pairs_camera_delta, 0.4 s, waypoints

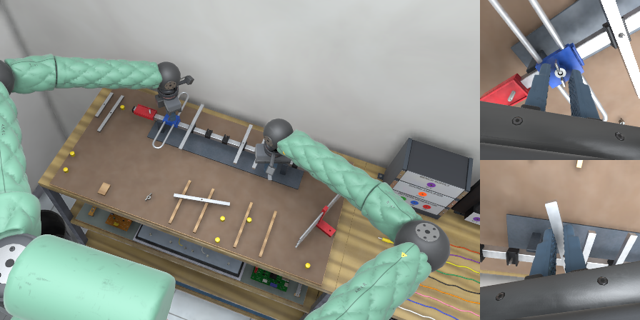R 97 29 1488, -7 51 86, -100 0 -8, 11. L -247 -163 1607, -7 50 86, 42 80 -43, 24. Camera 1455, 7 -51 -86

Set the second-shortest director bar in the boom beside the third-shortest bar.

R: position x=+63 y=-21 z=+24 rotation rx=-1.0 ry=+8.2 rz=+13.9 grip=-11 | L: position x=+0 y=+0 z=+0
